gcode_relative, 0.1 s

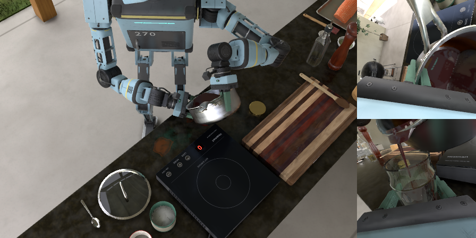R 416 214 51, 13 97 -22, 99 -14 0, 77. L 551 297 273, 76 17 -63, -49 -48 -72, 7. Camera 1308 141 1421, -52 -2 -85, -3 100 0

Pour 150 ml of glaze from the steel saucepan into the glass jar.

T1 G91 G1 X0.0 Y0.0 Z0.0 A0.0 B0.0 C0.0 S67.5
T2 G91 G1 X0.0 Y0.0 Z0.0 A0.0 B0.0 C0.0 S0.2
